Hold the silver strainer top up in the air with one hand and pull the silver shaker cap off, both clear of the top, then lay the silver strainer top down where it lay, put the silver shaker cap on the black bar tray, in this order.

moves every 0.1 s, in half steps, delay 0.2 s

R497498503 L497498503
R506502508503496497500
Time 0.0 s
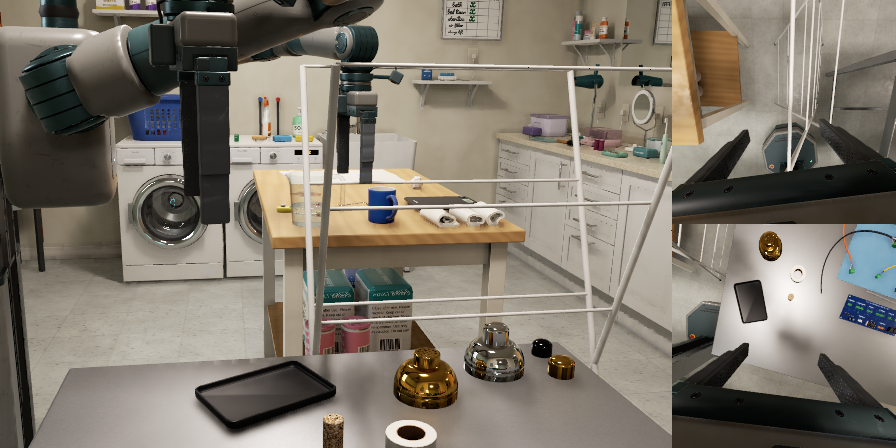C514 R473533408500600500531500405128e505470485 L515554590500600500531500405128e461480657

R524510516508488494495
R546522527515480490500
R563532536521474485500 L497498500
R574538540524468482500
R584540542526466481495
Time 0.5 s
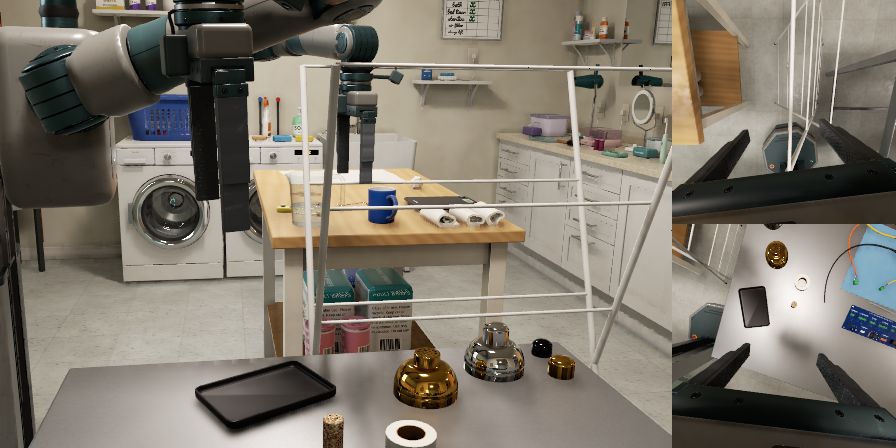C514 R478535410503600505538504408123e505469486 L515554591500600500531500405128e461480657

R589542541527466483500
R591544541526466484497
R593546540526466484500
R596548540526464484500
R597550539527464485500e493500464
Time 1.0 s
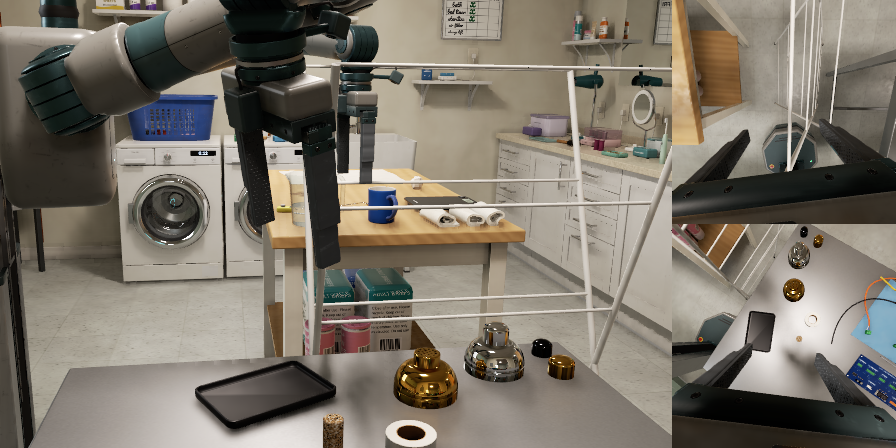C514 R496545418510596526560515421115e504468484 L515554590500600500531500405128e461480657

R603552539527464485495e490496454
R604552541526464484500e493508451
R605554542524464485500
R604556546523464484500
R605556551523462484496
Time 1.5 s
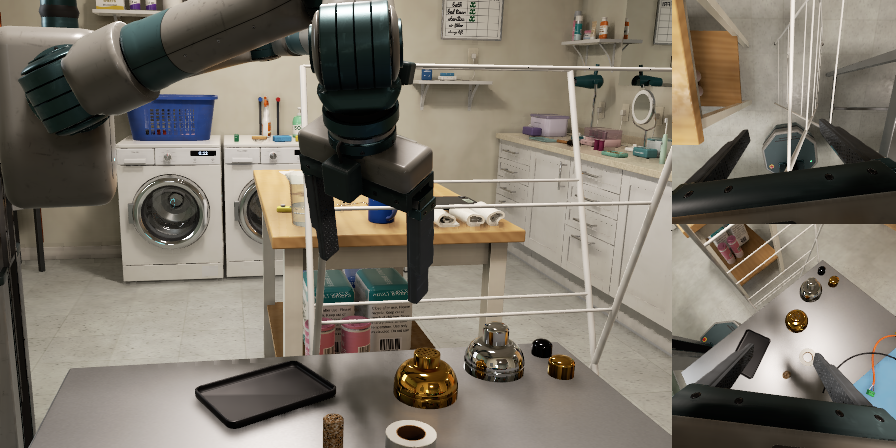C514 R515555426510589545578521441110e503469476 L515554590500600500531500405128e461480657

R603556555523462484500
R598556559523462484500
R593554565522464482500
R589554569522464482500
R587552576522466479500
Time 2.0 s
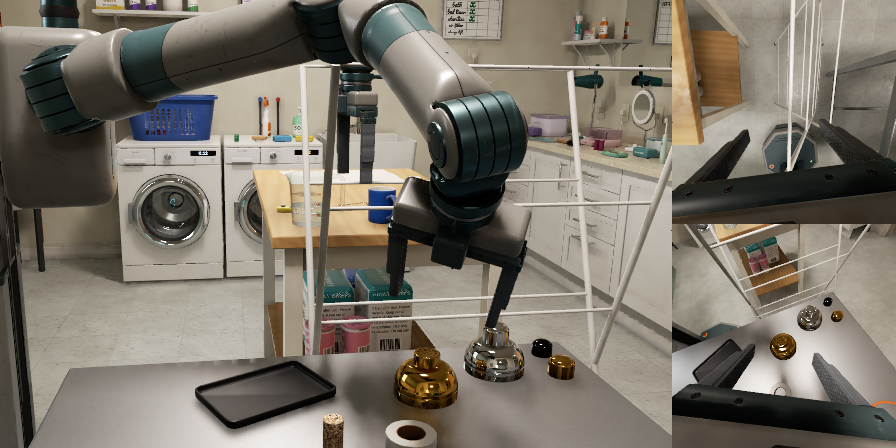C514 R539568437502578563594520472106e505482468 L515554590500600500531500405128e461480657

R581552578522466479500
R576548579522466479500
R568544576519468479500
R556536570516472482500
R544530559514478483500
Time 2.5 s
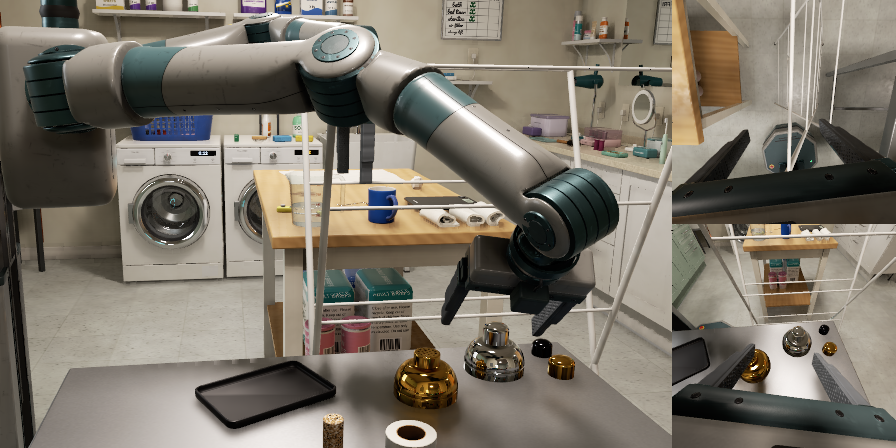C514 R557579453493568573600510500106e506501462 L515554590500600500531500405128e461480657

R526520544511486488500
hold
hold
hold
R494496505
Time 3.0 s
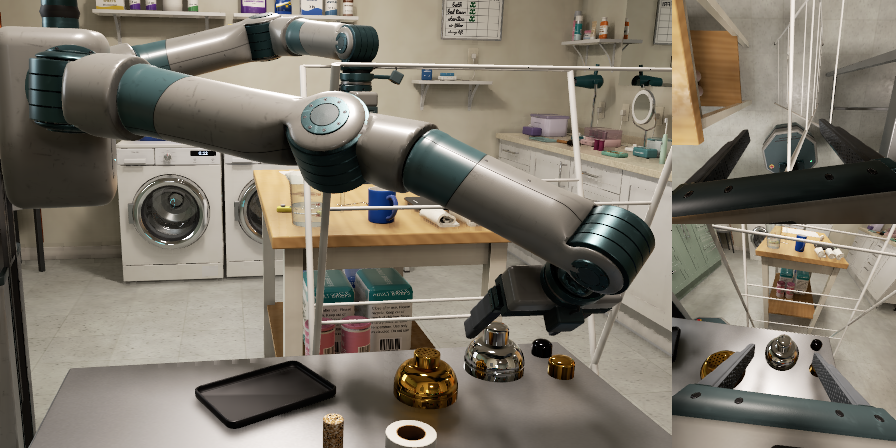C514 R565585462489562578599500514106e503520454 L515554590500600500531500405128e461480657

hold
hold
R492502509 L494496499499502498493
R489524530500498500500e514516535 L482484484497510497500
R486550556500496500500 L468468467495518494494
R482570572500496500500 L452452446491530489500
